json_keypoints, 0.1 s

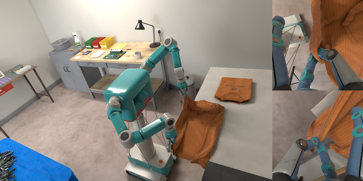R 488 -269 915, 0 0 -100, 100 10 0, 0, tips 0 -3 123, 76 0 122, 0 6 128, -85 0 118. L 418 192 987, 9 -1 -100, 86 51 7, 0, tips 0 2 123, 75 0 122, 0 -6 128, -75 0 122. Base. Camera 968 -1074 2000, -54 65 -54, 84 50 -23
{"right": {"points": [487.7, -269.4, 1034.8, 478.0, -270.3, 914.7, 497.9, -268.4, 914.8], "thumb": [0.0, -3.3, 123.4], "index": [75.7, 0.0, 121.7], "middle": [0.0, 5.8, 127.7], "ring": [-84.9, 0.0, 117.6]}, "left": {"points": [407.8, 193.6, 1106.3, 426.7, 197.5, 987.4, 409.6, 187.3, 986.0], "thumb": [0.0, 2.0, 123.4], "index": [75.4, 0.0, 121.8], "middle": [0.0, -6.4, 127.9], "ring": [-74.9, 0.0, 121.6]}, "base": [0.0, 0.0, 0.000]}

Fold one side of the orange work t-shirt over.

{"right": {"points": [500.0, -269.3, 1033.0, 490.5, -270.3, 913.0, 510.4, -268.4, 913.1], "thumb": [0.0, 26.7, 97.4], "index": [75.8, 0.0, 121.8], "middle": [0.0, -43.4, 79.4], "ring": [-85.6, 0.0, 117.2]}, "left": {"points": [435.6, 194.6, 1111.5, 457.4, 198.3, 993.1, 440.3, 188.2, 991.3], "thumb": [0.0, -27.9, 97.1], "index": [75.5, 0.0, 121.5], "middle": [0.0, 44.2, 79.0], "ring": [-75.0, 0.0, 121.5]}}
